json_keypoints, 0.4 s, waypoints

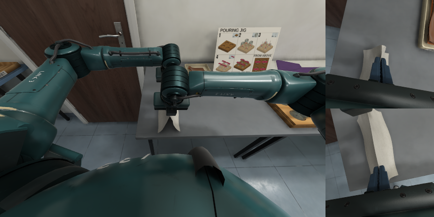R 390 82 109, 38 11 -92, 29 -96 0, 2. L 554 132 110, 45 13 -88, 29 -96 1, 2. Base. Head 17 49. Camera 104 23 450, 63 19 -75, 29 -96 0
{"right": {"points": [345.0, 68.6, 219.3, 387.2, 92.5, 109.1, 393.5, 71.6, 109.1]}, "left": {"points": [499.3, 116.5, 215.4, 556.7, 121.4, 109.6, 550.5, 142.4, 109.4]}, "base": [0.0, 0.0, 0.000], "head": [0.299, 0.849]}

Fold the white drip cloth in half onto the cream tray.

{"right": {"points": [350.1, 67.3, 252.6, 392.7, 90.3, 142.3, 398.4, 71.1, 142.4]}, "left": {"points": [504.2, 115.6, 249.1, 561.3, 121.6, 143.2, 555.6, 140.8, 143.1]}, "base": [0.1, -0.1, 0.000], "head": [0.296, 0.850]}
